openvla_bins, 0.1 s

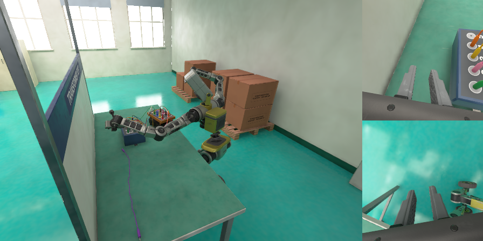R 143 -364 2022, 8 79 61, 88 22 -41, 24. L -521 54 1347, -51 26 82, 85 2 52, 24. Base. Camera 858, 2 -89 -46

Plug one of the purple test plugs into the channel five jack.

128 128 128 128 128 128 57 137 147 126 136 121 121 56 128 128 128
